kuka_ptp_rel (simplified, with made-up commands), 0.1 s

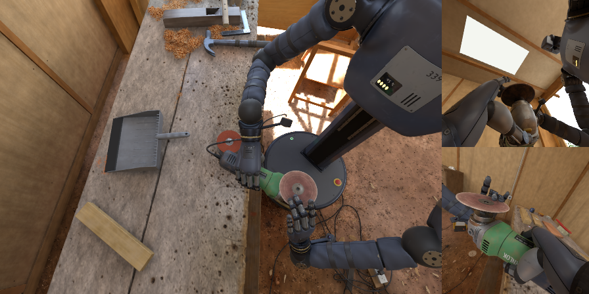R joints 12 32 -25 118 52 -55 6, 472 -73 126, 5 44 -90, 79 53 31, 30, tips 24 23 122, 20 74 124, 4 63 123, -12 65 121, -28 69 109. L joints 43 20 -80 49 18 104 61, 438 32 174, -35 -91 21, -14 -17 -98, 96, tips 17 10 123, 25 -132 109, 4 -96 124, -13 -97 121, -36 -120 89. Torso joints 721. Camera 659 -17 793, -23 -31 -92, -77 63 -1

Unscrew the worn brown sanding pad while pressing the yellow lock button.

R: GRIP(15.2)
L: GRIP(95.0)
L: SET_thumb({thumb_x -0.3, thumb_y 1.0, thumb_z -0.3})
L: SET_middle({middle_x -0.1, middle_y 1.5, middle_z -0.7})
L: SET_ring({ring_x 0.1, ring_y 1.4, ring_z -0.8})
